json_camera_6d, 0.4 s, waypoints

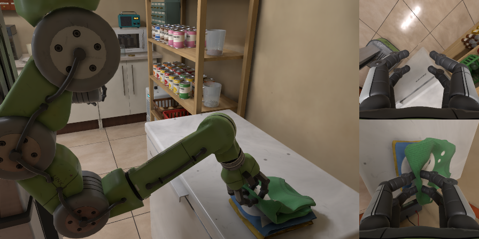R 200 203 689, 47 69 54, 79 -61 9, 1, tips 18 -10 144, 18 7 143, -18 9 144, -18 -8 144. L -402 -92 1214, -4 87 49, 40 -44 80, 40, tips 18 28 147, 18 -28 147, -18 -28 147, -18 28 147. Base. Camera 560, 1 -91 -42
{"right": {"position": [0.200, 0.203, 0.689], "rotation": [-0.389, -0.389, 0.835, 0.790, -0.607, 0.085], "gripper": 0.001, "thumb": [0.018, -0.010, 0.144], "index": [0.018, 0.007, 0.143], "middle": [-0.018, 0.009, 0.144], "ring": [-0.018, -0.008, 0.144]}, "left": {"position": [-0.402, -0.092, 1.214], "rotation": [-0.914, -0.227, 0.335, 0.404, -0.437, 0.804], "gripper": 0.040, "thumb": [0.018, 0.028, 0.147], "index": [0.018, -0.028, 0.147], "middle": [-0.018, -0.028, 0.147], "ring": [-0.018, 0.028, 0.147]}, "base": [0.000, 0.000, 0.000]}

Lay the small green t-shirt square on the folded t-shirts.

{"right": {"position": [0.193, 0.213, 0.692], "rotation": [-0.383, -0.387, 0.839, 0.737, -0.675, 0.025], "gripper": 0.000, "thumb": [0.018, 0.011, 0.132], "index": [0.018, -0.022, 0.126], "middle": [-0.018, -0.022, 0.125], "ring": [-0.018, 0.020, 0.127]}, "left": {"position": [-0.402, -0.092, 1.214], "rotation": [-0.914, -0.227, 0.336, 0.404, -0.437, 0.804], "gripper": 0.040, "thumb": [0.018, 0.028, 0.147], "index": [0.018, -0.028, 0.147], "middle": [-0.018, -0.028, 0.147], "ring": [-0.018, 0.028, 0.147]}, "base": [0.000, 0.000, 0.000]}
